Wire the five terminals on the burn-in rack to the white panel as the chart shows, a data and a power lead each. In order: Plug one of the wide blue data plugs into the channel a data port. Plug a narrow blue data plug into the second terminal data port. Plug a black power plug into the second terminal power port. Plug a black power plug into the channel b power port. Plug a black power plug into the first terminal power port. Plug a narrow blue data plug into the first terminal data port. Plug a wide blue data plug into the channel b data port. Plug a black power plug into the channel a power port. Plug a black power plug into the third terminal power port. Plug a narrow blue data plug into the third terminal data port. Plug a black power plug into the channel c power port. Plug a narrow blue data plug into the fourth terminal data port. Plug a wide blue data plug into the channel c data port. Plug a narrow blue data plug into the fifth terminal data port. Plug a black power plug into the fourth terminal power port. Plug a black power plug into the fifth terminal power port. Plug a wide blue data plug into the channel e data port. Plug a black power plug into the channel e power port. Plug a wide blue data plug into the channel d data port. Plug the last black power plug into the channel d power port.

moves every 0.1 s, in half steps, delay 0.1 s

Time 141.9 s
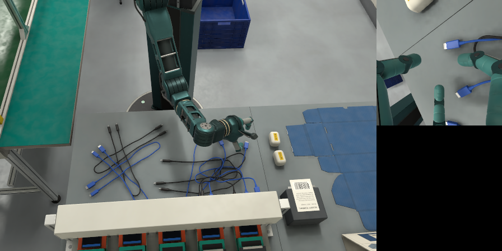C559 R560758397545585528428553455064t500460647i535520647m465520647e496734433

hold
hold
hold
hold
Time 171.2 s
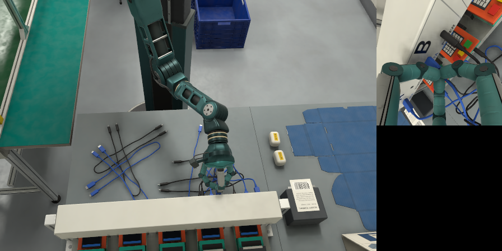C559 R531729331505578437494563578001t500493633i508505637m492505637e488708432

hold
hold
Rt500502498i489494491m511494491
Rt500496500i497498495m503498495
R500500502t500488503i507504498m493504498
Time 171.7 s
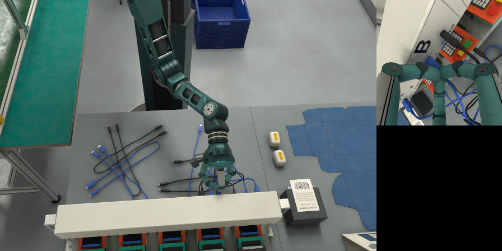C559 R531729331505578437494563578001t500492634i508505637m492505637e488708433

Rt500486504i511506499m489506499
R500498502t500489502i512507501m489507501
Ri507504501m493504501
Rm498501501
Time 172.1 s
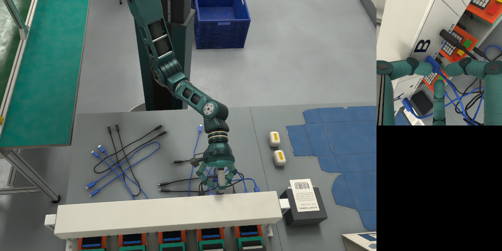C559 R531728331505578437494563578027t500479636i519511636m481511636e489708433

hold
R500498502
R499492506t500499501
R498484514
R496472524
